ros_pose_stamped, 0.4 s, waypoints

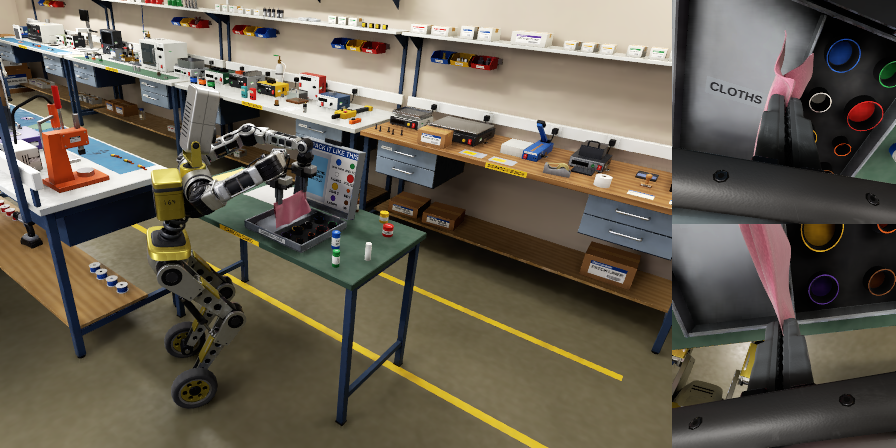R 380 -89 168, 0 0 -100, 58 -81 0, 2. L 530 18 166, -1 0 -100, 58 -81 0, 2. Base. Camera -161 -1948 1019, 36 82 -44, 92 -38 5
right_pose: {position: {x: 0.3805, y: -0.0894, z: 0.1679}, orientation: {x: -0.952, y: -0.305, z: -0.002, w: 0.002}}
right_gripper: {position: 0.0023}
left_pose: {position: {x: 0.5295, y: 0.0178, z: 0.1665}, orientation: {x: -0.952, y: -0.305, z: 0.003, w: 0.001}}
left_gripper: {position: 0.0024}
base: {forward: 0.0000, left: 0.0000, turn_left: 0.000}

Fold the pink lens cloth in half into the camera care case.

right_pose: {position: {x: 0.3906, y: -0.0889, z: 0.1650}, orientation: {x: -0.965, y: -0.262, z: -0.004, w: -0.001}}
right_gripper: {position: 0.0007}
left_pose: {position: {x: 0.5493, y: 0.0042, z: 0.1636}, orientation: {x: -0.966, y: -0.260, z: 0.001, w: 0.001}}
left_gripper: {position: 0.0015}
